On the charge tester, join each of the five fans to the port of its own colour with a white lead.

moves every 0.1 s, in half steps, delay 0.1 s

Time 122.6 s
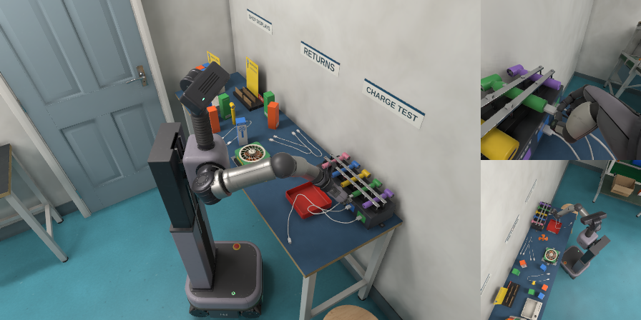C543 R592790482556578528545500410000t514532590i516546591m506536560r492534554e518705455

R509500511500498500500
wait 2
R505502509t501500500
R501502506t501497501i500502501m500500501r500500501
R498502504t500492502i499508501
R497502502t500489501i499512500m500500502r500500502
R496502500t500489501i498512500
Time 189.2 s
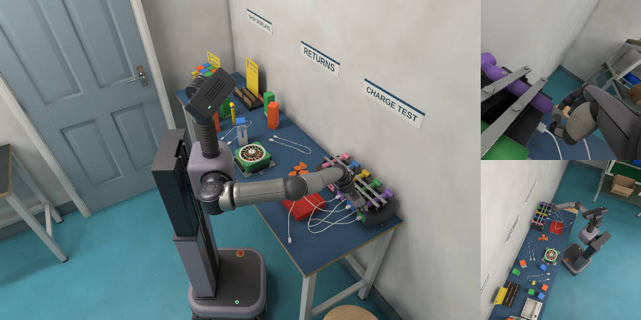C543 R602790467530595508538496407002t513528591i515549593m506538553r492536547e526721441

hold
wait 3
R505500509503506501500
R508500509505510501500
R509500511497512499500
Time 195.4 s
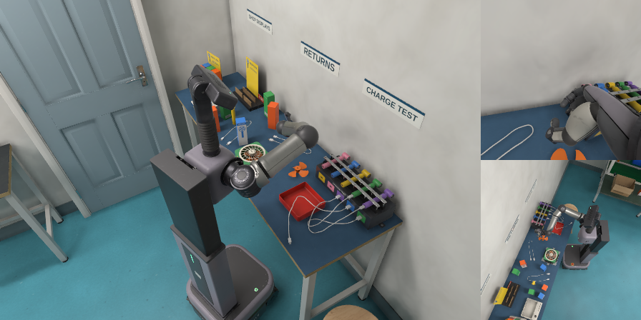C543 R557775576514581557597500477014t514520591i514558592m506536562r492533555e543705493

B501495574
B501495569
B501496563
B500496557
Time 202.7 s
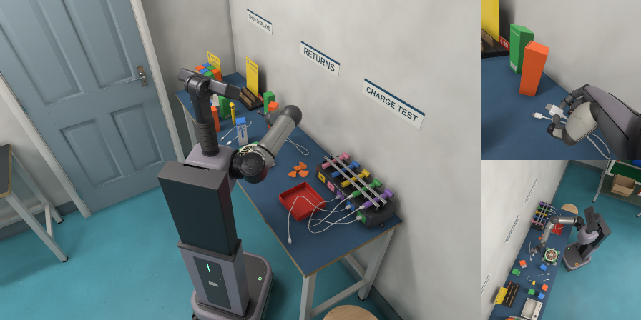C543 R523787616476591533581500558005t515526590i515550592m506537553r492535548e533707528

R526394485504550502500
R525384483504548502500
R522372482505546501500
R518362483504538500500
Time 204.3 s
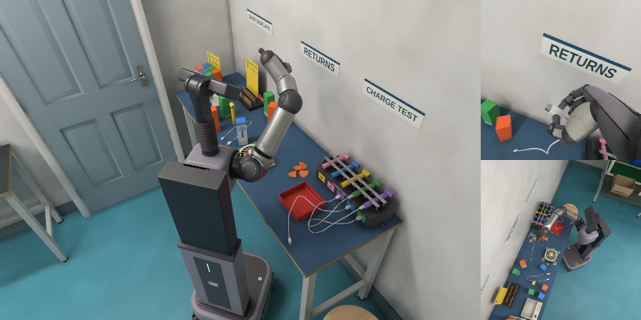C543 R531702607486588546596500529006t515526590i515550592m506538553r492536547e529677507

R484354477503486501500
R470366464503482501500
R446382448503478501500
R425408431504474502500
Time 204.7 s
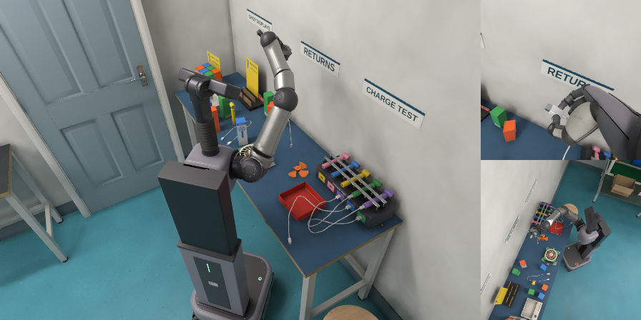C543 R528680604482587546593500537006t515526590i515550592m506538553r492536547e525673506

R408438417504474502500t501512495i503488492
R395464408503474501500
R389484405503474501500
R386494405503472501500e532500444
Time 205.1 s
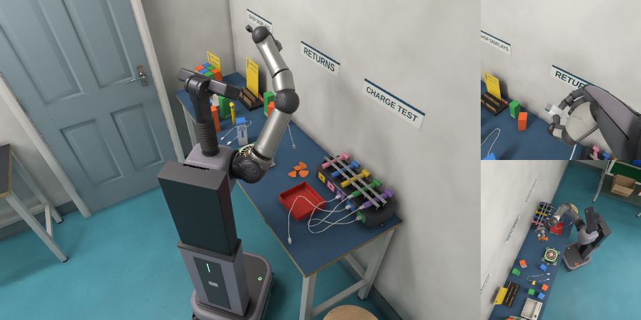C543 R514670591475586545587500549006t515526591i515550592m506538553r492536547e525669497

R387498406501472502500e538512462
R389498405501472502500e533514474
R390498407501472502500e526512485
R387498406501472502500e517508485
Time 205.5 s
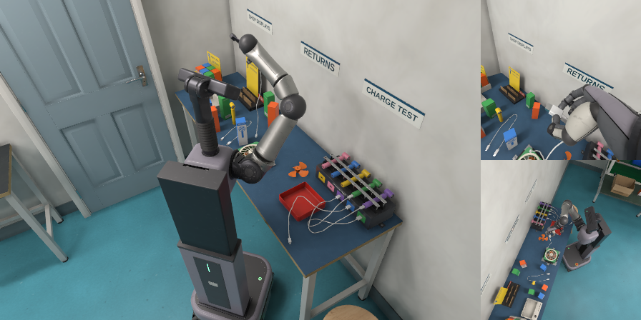C543 R496669576468585542579500562006t515526591i515550592m506538553r492536547e530670490

R387498406502472503500e511506496
R397498415501476502500e503502498
R415498430501480502500
R439498452501486502500
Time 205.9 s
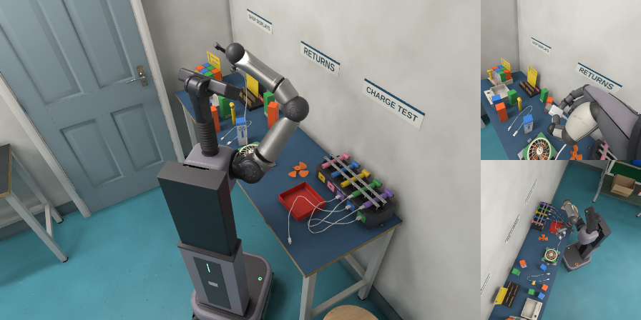C543 R479669561461584538569499572006t515526591i515550592m506538553r492536547e532671488

R463498473
hold
R494500497498498501500
hold
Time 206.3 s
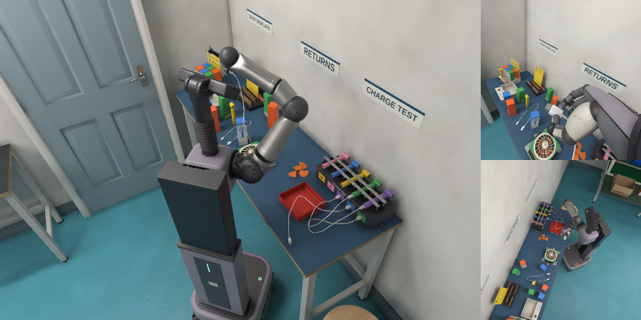C543 R473669556459584536566499575006t515526591i515550592m506538553r492536547e532670487

hold
hold
hold
hold
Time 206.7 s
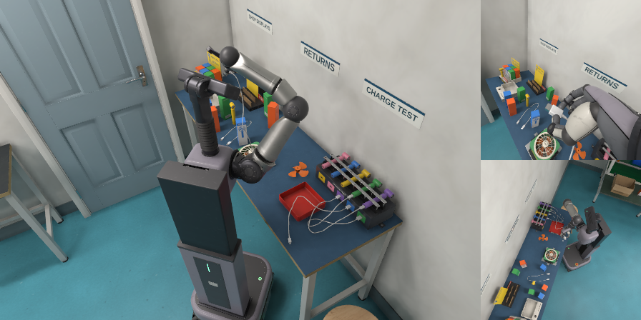C543 R473669556459584536565500576006t515526591i515550592m506538553r492536547e532670487

B499501496
B498502486
B496505472
B494507458
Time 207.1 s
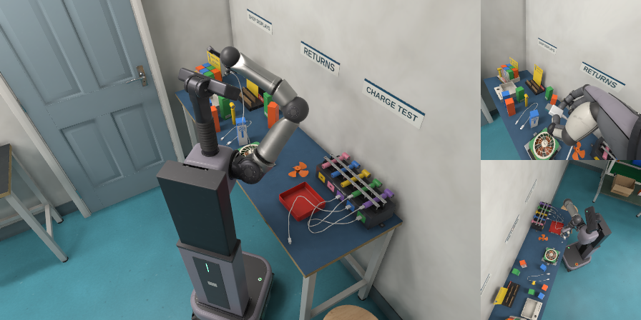C543 R475669556459584536567500574006t515526591i515550592m506538553r492536547e531670486

B492510446
B491512435
B490514428
B490514423
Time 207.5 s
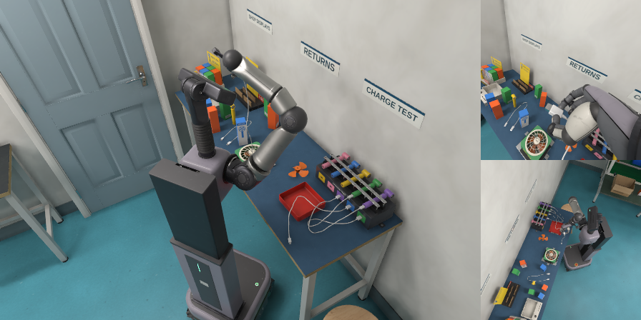C543 R483669549466584543578500562006t515526591i515550592m506538553r492536547e528670472

B490514421
B490514422
B490513427
B491512434
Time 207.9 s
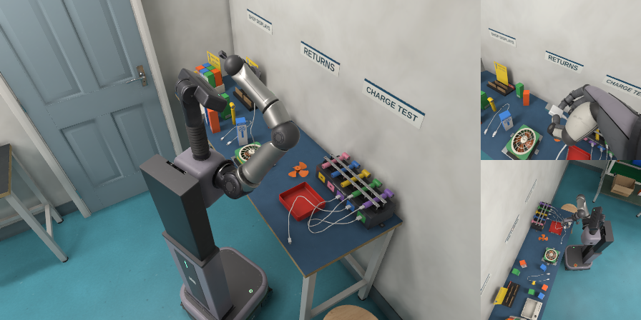C543 R492669537476584549590500544006t515526591i515550592m506538553r492536547e520670453

B492510443
B494508454
B495506467
B497503482
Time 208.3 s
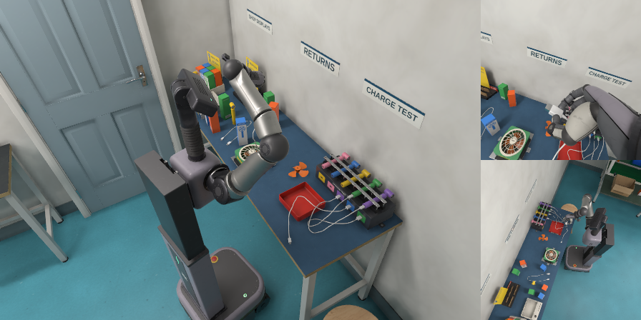C543 R497669528484584552596500529006t515526591i515550592m506538553r492536547e510670439

hold
hold
hold
B500500499
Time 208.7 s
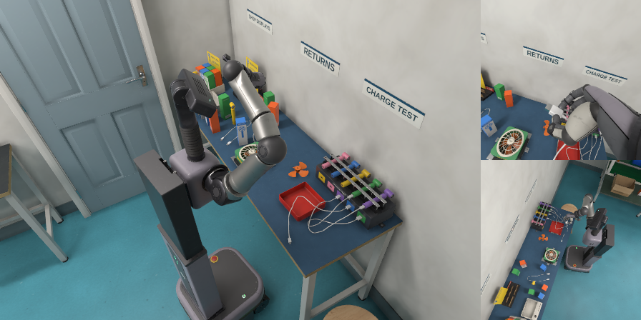C543 R498669527485584553596500527006t515526591i515550592m506538553r492536547e508670437

hold
hold
hold
hold
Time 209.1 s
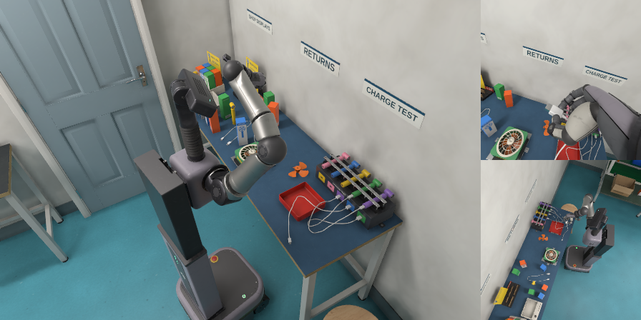C543 R498669527485584553596500527006t515526591i515550592m506538553r492536547e508670437

hold
hold
hold
hold
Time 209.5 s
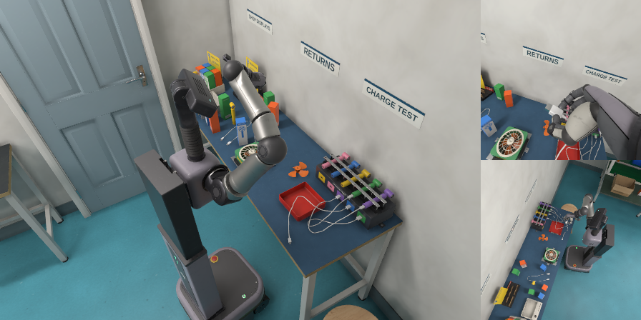C543 R498669527485584553596500527006t515526591i515550592m506538553r492536547e508670437

hold
hold
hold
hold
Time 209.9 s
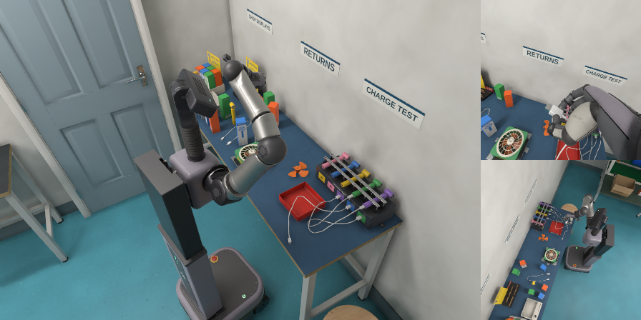C543 R498669527485584553596500527006t515526591i515550592m506538553r492536547e508670437

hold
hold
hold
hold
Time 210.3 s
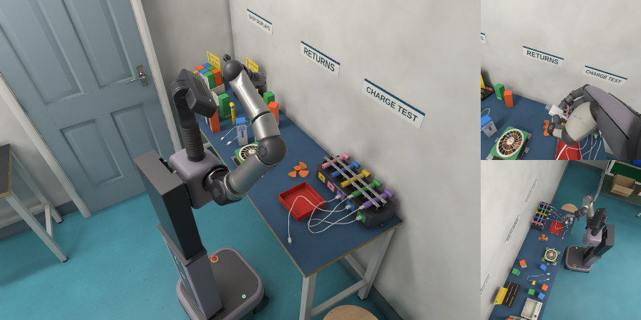C543 R498669527485584553596500527006t515526591i515550592m506538553r492536547e508670437

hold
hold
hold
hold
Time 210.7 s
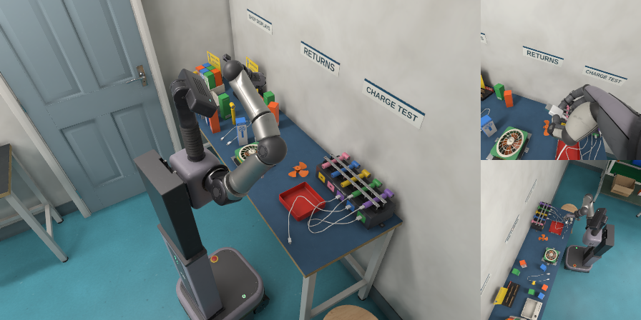C543 R498669527485584553596500527006t515526591i515550592m506538553r492536547e508670437

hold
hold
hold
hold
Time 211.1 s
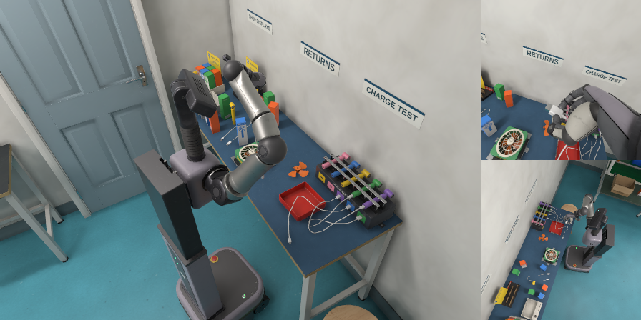C543 R498669527485584553596500527006t515526591i515550592m506538553r492536547e508670437

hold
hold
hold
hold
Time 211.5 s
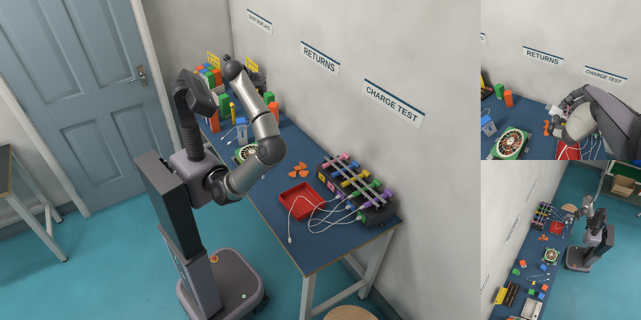C543 R498669527485584553596500527006t515526591i515550592m506538553r492536547e508670437

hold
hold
Rt500511495
hold
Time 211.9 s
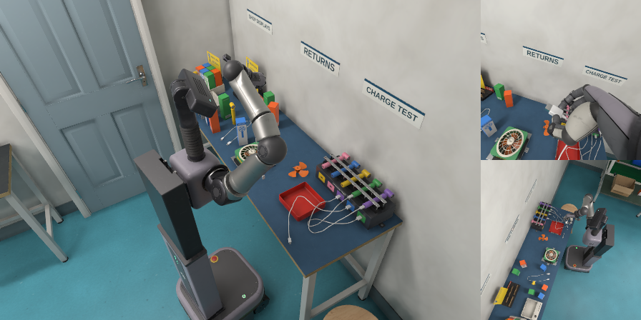C543 R498669527485584553596500527006t515526591i515550592m506538553r492536547e508670437

hold
hold
hold
hold
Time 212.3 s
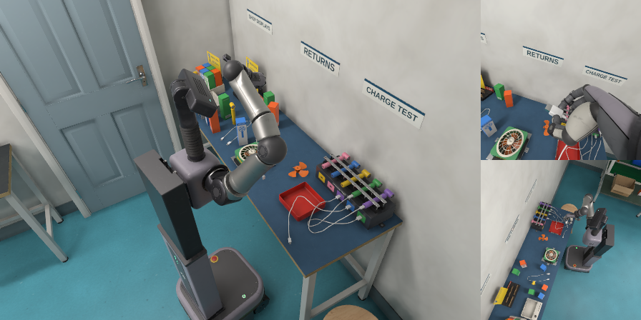C543 R498669527485584553596500527006t514526591i515550592m506538553r492536547e508670437

hold
R500526504
R503556510
R507584512
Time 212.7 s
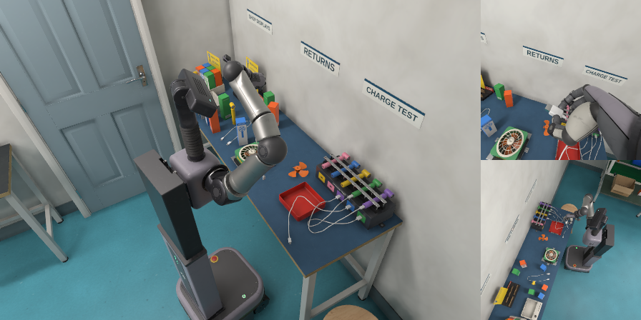C543 R498670527485584553596500527006t514526591i515550592m506538553r492536547e508670437

R508596514500502500500
R506590510
R502580508
R499568510
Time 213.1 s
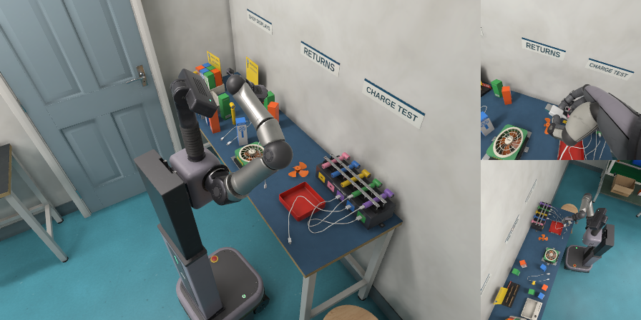C543 R499685529485584553596500527006t514526591i515550592m506538553r492536547e512674435

R499566519497500499500
R502576543
R506590569495502499500
R510600589495504499500
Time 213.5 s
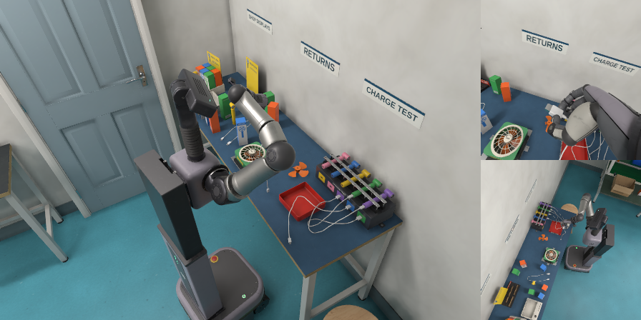C543 R499696532486584552596500526006t514526591i515550592m506538553r492536547e514676435

R517606597494510497500
R529604589495520499500
R540600576495532499500
R550586557495542499500
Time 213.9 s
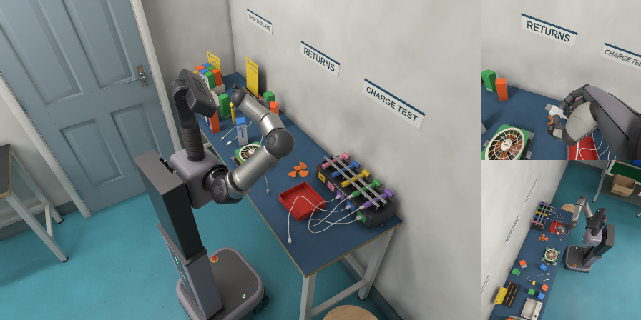C543 R503713546490586550598500520006t514526591i515550592m506538553r492536547e515675449

R554574540496548498500
R556564525496552498500
R557560515497554499500
R558558508497554499500
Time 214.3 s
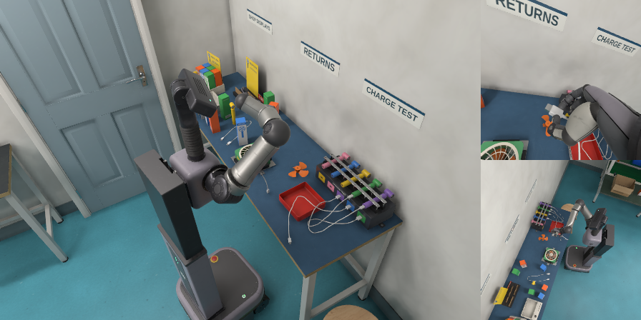C543 R512725553503587549600500494006t514526591i515550592m506538553r492536547e513675462

R557558502496554500500
R558556496496552500500
R558558492496552500500
R556556485496552500500
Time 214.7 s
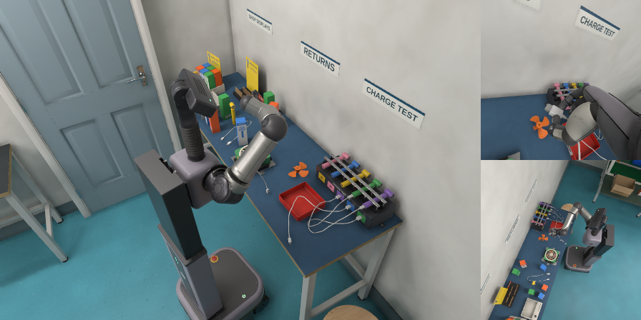C543 R522734553516588544594500466006t514526591i515550592m506538553r492536547e512677471

R555558479496554500500
R551558472497554502500
R548558467498554501500
R548558463498552501500
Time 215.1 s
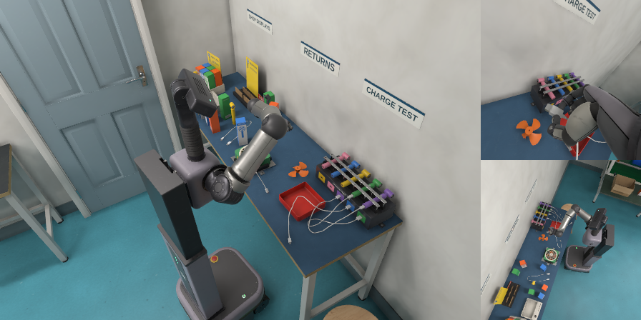C543 R531744549527589536580500440006t514526591i515550592m506538553r492536547e513681478

R546558459497552502500
R545560455497552502500
R542566450497552502500
R544572441497550502500
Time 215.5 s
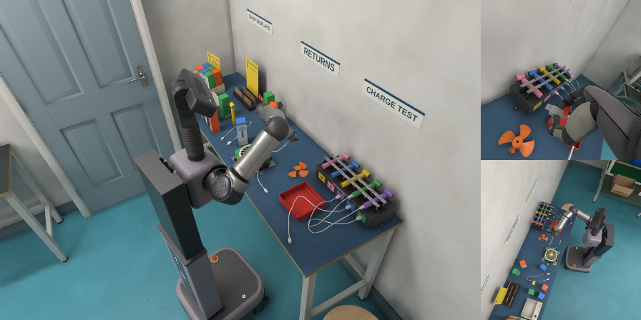C543 R539753543535590525560500420006t514526591i515550592m506538553r492536547e515686481

R547580433496548505500
R550590427496536505500
R552598423497522506500
R555604419497508506500
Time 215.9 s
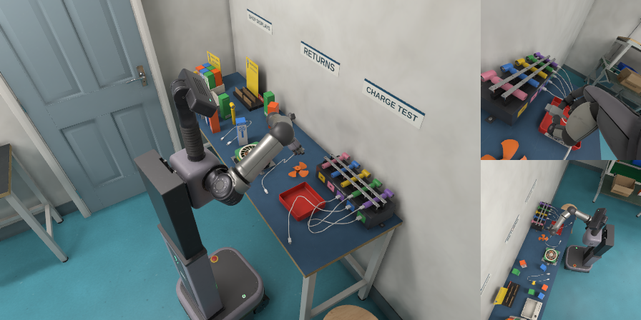C543 R547766532538592515538499408006t514526591i515550592m506538553r492536547e519693482

R555606419497500506500e548550456
R558608422497494506500e545552458
R561608427498492504500
R564606439498492504500
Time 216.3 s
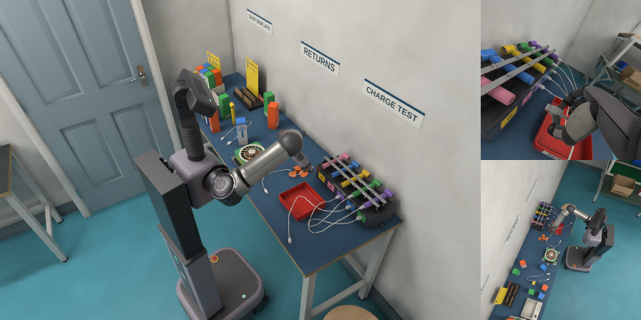C543 R556783519534593513538499407006t514526591i515550592m506538553r492536547e527701476

R565600453499492503500
R561586469
R555570484500496500500
R546556496
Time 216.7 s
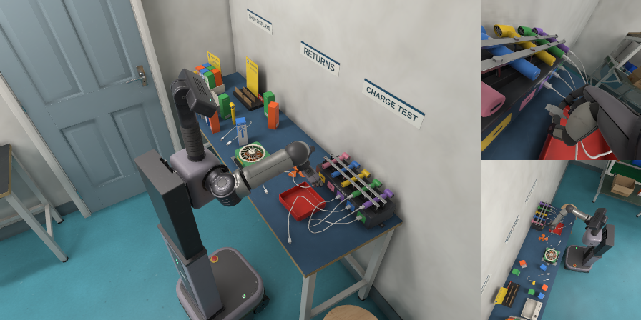C543 R567799512532594514541499409006t514526591i515550592m506538553r492536547e531709473

R540546502
R535542505
R531536505
R521524504
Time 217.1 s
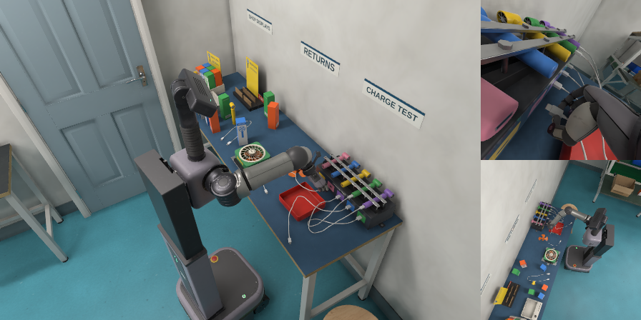C543 R574807512532594514542499409006t514526591i515550592m506538553r492536547e532717474

hold
hold
hold
hold
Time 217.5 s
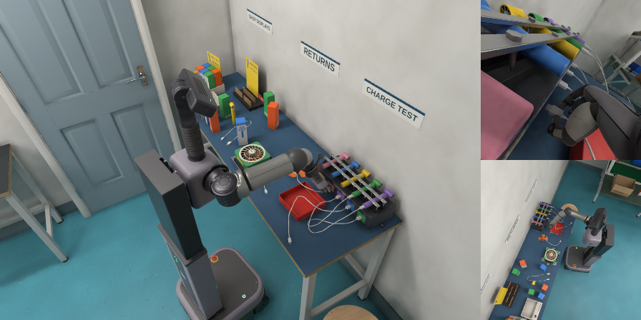C543 R576810512532594514542499409006t514526591i515550592m506538553r492536547e532720476

hold
hold
hold
hold
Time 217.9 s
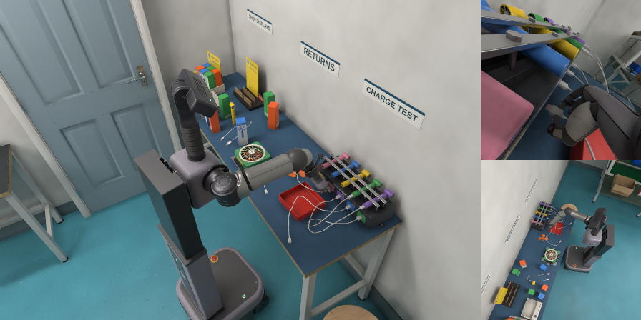C543 R576810512532594514542499409006t514526591i515550592m506538553r492536547e532720476

hold
R497498502
hold
hold
R498496501500506496500
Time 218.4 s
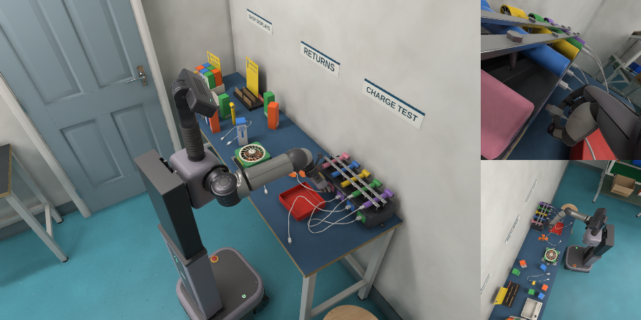C543 R576810513532594514542499409006t514526591i515550592m506538553r492536547e532720476

R499494503502510492500
R499494503502512492500
hold
hold
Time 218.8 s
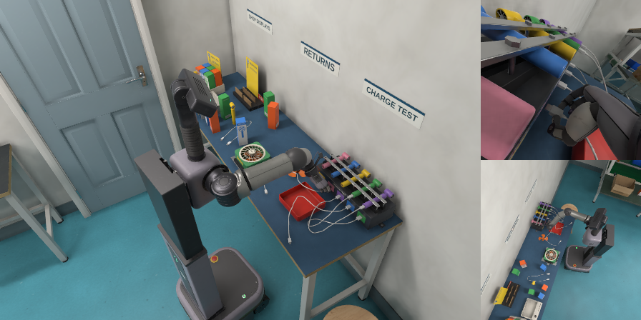C543 R576809513536592513538498407006t514526591i515550592m506538553r492536547e531720477

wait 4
R500498500
R502498499499498498500
R503498501
R505498501
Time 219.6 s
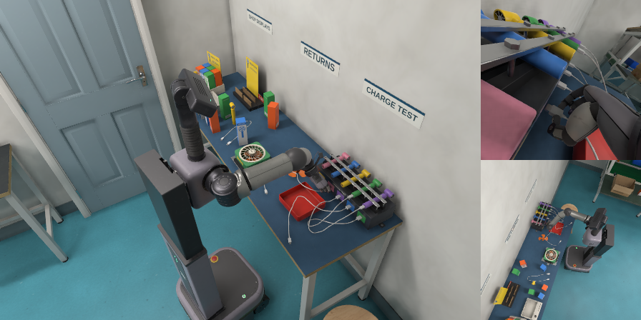C543 R576809513537592513537498407006t514526591i515550592m506538553r492536547e531721477

R505498504
Rt502511496i503487491
hold
R501498502
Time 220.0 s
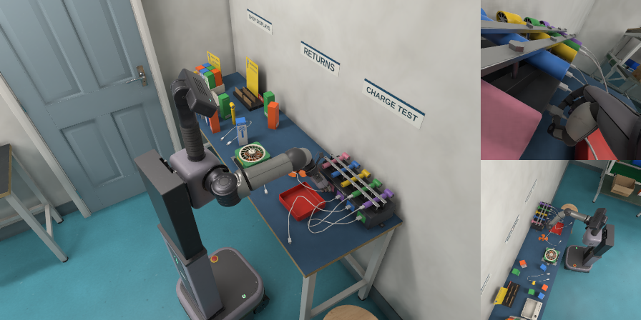C543 R577809513537592513537498407006t514525591i515549592m506538553r492536547e531721477

hold
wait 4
Rt502517492i504484488
R501496502t502520490i504482486
R502496503501502497500t502521489i504481485
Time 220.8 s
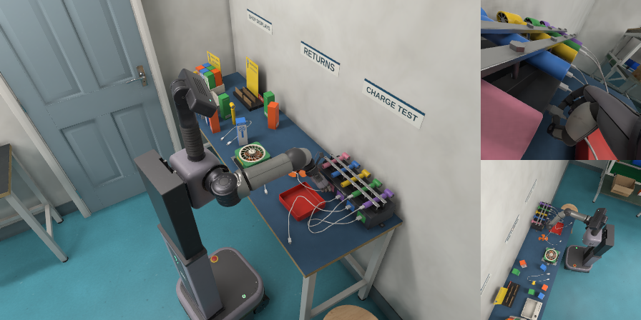C543 R577809513537592513538498407006t515525591i515549592m506538553r492536547e531721477

R506496506501504495500
R507498508504504491500i504481485
R507498508505504488500
R507498508505502488500
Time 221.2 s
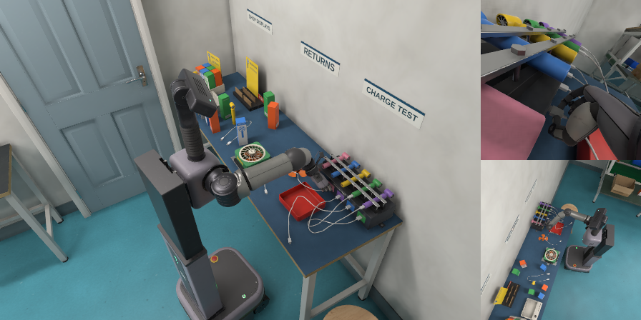C543 R578809514539591513536498407006t513526591i516550592m506538553r492536547e531722478

hold
hold
hold
hold
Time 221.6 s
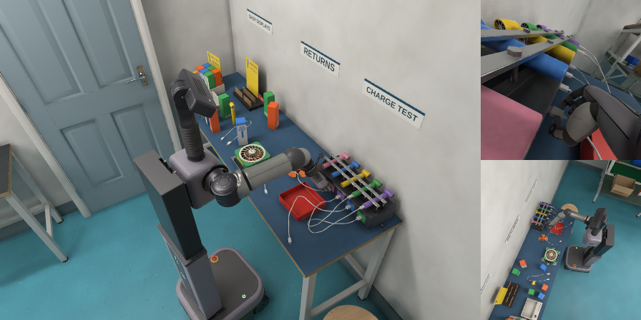C543 R578809514544589514535497406006t513526591i515550592m506538553r492536547e531722479

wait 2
R507496508510502497500t506527482i506476478
R508496509515502494500t507528481i507475477
R511496510508502486500t507529480i507474476
R512496512498502480500
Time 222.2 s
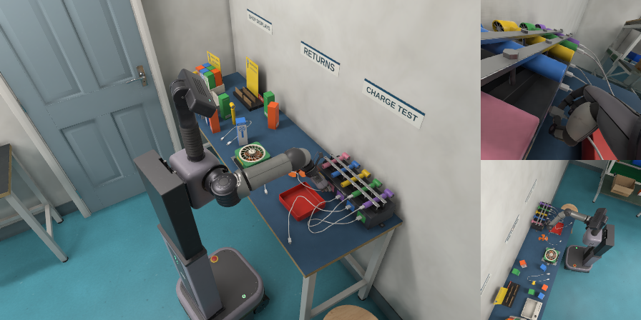C543 R578809514545588517534501406005t512526591i515550592m506538553r492536547e531722478

R514496512501502486500
R512498512511502496500
R511498510506500499500
R512498509495500496500
